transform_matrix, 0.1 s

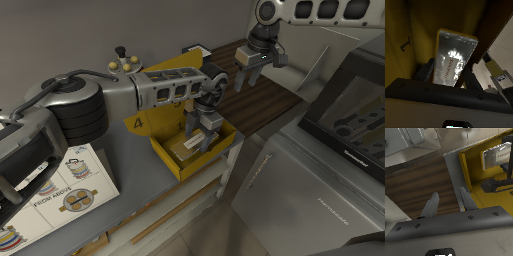R 531 -254 192, 7 5 -100, -36 93 2, 50. L 428 -80 75, -14 20 -97, -87 -48 3, 67. Base. Head -10 50. Camera 116 -13 517, 63 -11 -77, -17 -98 0
right matrix: -0.930 -0.361 0.075 0.531 -0.358 0.933 0.046 -0.254 -0.086 0.016 -0.996 0.192; gripper: 0.050
left matrix: 0.464 -0.874 -0.141 0.428 -0.851 -0.485 0.203 -0.080 -0.246 0.026 -0.969 0.075; gripper: 0.067
base: 0.000 0.000 0.000
head: -0.176 0.874

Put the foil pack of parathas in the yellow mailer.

right matrix: -0.930 -0.361 0.075 0.531 -0.358 0.933 0.046 -0.254 -0.086 0.016 -0.996 0.193
left matrix: 0.471 -0.870 -0.142 0.428 -0.847 -0.492 0.201 -0.080 -0.245 0.025 -0.969 0.039; gripper: 0.065
